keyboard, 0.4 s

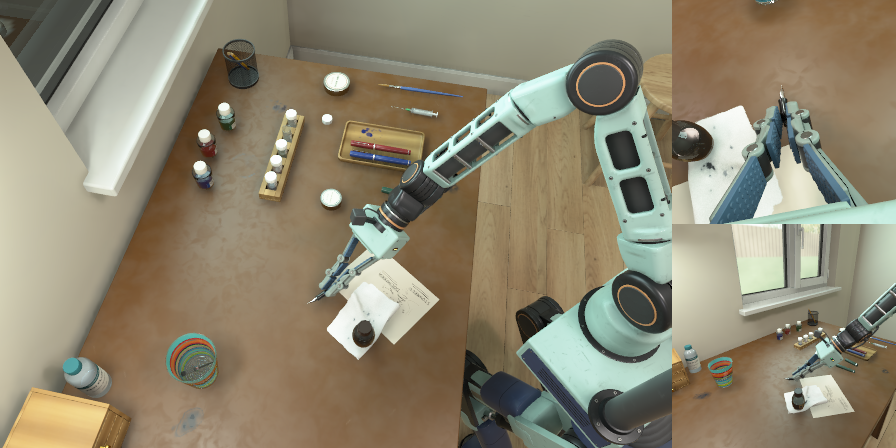R 1 1014 457, -61 65 -45, -60 0 80, 8. Camera 1054, 1 86 51, 100 -1 0

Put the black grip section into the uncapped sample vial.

> r60 w1 x2
